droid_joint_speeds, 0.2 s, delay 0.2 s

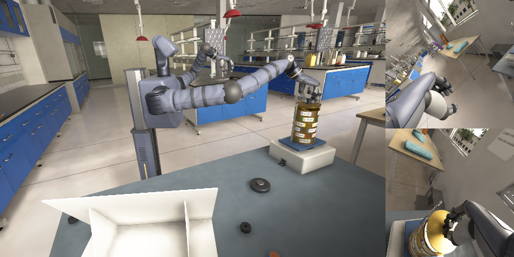R joints 95 7 -66 43 -134 79 -138, 775 -108 325, 11 -2 -99, 98 -18 11, 10, tips 16 33 124, 24 58 125, 6 59 126, -10 43 56, -22 42 51. L joints 108 78 -56 128 79 -101 55, 420 345 427, 26 5 -97, -94 -21 -26, 24, tips 15 -27 124, 21 -66 126, 4 -66 125, -13 -67 122, -27 -69 109. Torso joints 623. Base. Camera 337 -1061 574, -12 92 -38, 99 11 -5

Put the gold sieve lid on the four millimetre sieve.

[-0.04, -0.06, 0.01, -0.17, 0.07, -0.02, -0.08, 1.00, 0.000, 0.000, 0.000, 0.000, 0.000, 0.000, 0.000, 0.000, 0.000, 0.000, 0.000, 0.000, 0.000, 0.000, 0.000, 0.00, -0.01, 0.00, 0.00, -0.01, 0.00, 0.00, 0.75, 0.000, 0.000, 0.000, 0.000, 0.000, 0.000, 0.000, 0.000, 0.000, 0.000, 0.000, 0.000, 0.000, 0.000, 0.000, 0.000, 0.000, 0.000, 0.00]
